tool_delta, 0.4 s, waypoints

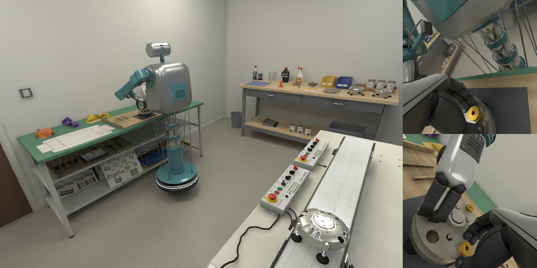R -596 636 2248, 0 100 1, -86 0 51, 32, tips 15 23 124, 24 70 125, 6 70 125. L -670 636 2166, -1 100 0, -100 -1 -9, 33, tips 15 -23 124, 24 -71 125, 6 -71 125. Base. Camera 739, -2 41 91, 100 4 0

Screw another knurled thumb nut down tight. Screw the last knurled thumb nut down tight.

R500500500500501397500t500500500i500500500m500500500 L500500499501500397501t500500500i499499500m500499500 B500500500
